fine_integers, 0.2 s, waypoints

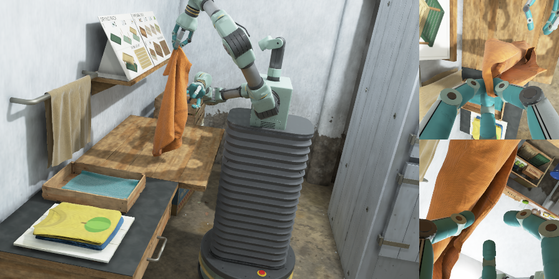R 401 116 1101, 8 97 -25, -100 8 0, 41, tips 0 -29 147, 25 15 147, -25 14 147. L 465 225 1364, 34 -14 -93, -79 -58 -20, 0, tips 0 9 148, 5 -5 148, -4 -5 148. Base. Camera 106 1920 1593, 9 -93 -35, -98 -14 11
40051,11581,110072,-13287,14331,10270,4139,0,-2891,14651,2463,1451,14670,-2470,1438,14679,46550,22484,136384,-27049,14220,-5835,0,0,872,14785,548,-506,14808,-448,-500,14824,0,0,0

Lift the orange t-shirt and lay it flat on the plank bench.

39314,12519,109690,-13410,14276,10367,4186,0,-2913,14657,2525,1387,14680,-2505,1454,14689,46552,22470,136404,-27045,14224,-5835,4160,0,-2143,12727,-2725,1583,11654,2944,1642,11570,-1,17,0
